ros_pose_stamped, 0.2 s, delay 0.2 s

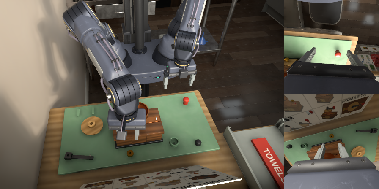R 602 -137 148, 0 -1 -100, -16 -99 1, 42. L 350 114 104, 0 0 -100, 1 100 0, 105. Base. Camera 977 -151 758, -67 11 -74, 17 99 0
right_pose: {position: {x: 0.6024, y: -0.1369, z: 0.1478}, orientation: {x: 0.997, y: -0.081, z: -0.002, w: 0.003}}
right_gripper: {position: 0.0425}
left_pose: {position: {x: 0.3505, y: 0.1139, z: 0.1037}, orientation: {x: -0.004, y: -1.000, z: 0.000, w: 0.002}}
left_gripper: {position: 0.1055}
base: {forward: 0.0000, left: 0.0000, turn_left: 0.000}

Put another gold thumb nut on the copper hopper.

right_pose: {position: {x: 0.6030, y: -0.1361, z: 0.0664}, orientation: {x: 0.999, y: -0.055, z: -0.001, w: -0.001}}
left_pose: {position: {x: 0.3505, y: 0.1139, z: 0.1039}, orientation: {x: -0.004, y: -1.000, z: 0.000, w: 0.002}}
base: {forward: 0.0001, left: 0.0001, turn_left: 0.000}
